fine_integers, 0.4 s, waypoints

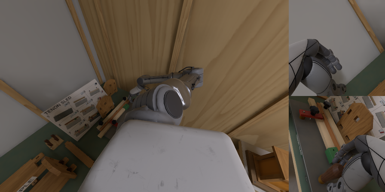R 240 -647 927, -1 -1 -100, 93 38 -2, 44, tips 14 20 134, 26 80 135, 7 80 135, -11 43 71. L 693 117 1202, 33 -23 -91, -75 52 -40, 32, tips 15 -27 134, 25 -75 135, 7 -74 135, -11 -75 131. Base. Head -81 46. Camera 66 -82 1591, 11 -69 -72, -99 -16 0
24031,-64718,92671,-17498,-26066,295,4389,1363,2036,13390,2591,8047,13514,650,8043,13517,-1063,4344,7142,69323,11699,120173,-13420,25680,-5417,3165,1462,-2667,13426,2464,-7476,13514,685,-7429,13499,-1142,-7519,13110,0,0,0,-14150,8001

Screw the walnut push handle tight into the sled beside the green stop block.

24205,-64533,92909,-4737,-31039,13,4395,1346,2045,13390,2521,8107,13512,650,8036,13512,-1063,4314,7073,69238,11708,120233,-13417,25674,-5433,3161,1486,-2717,13430,2464,-7478,13512,686,-7431,13500,-1141,-7521,13107,6,-2,-1,-14130,8004
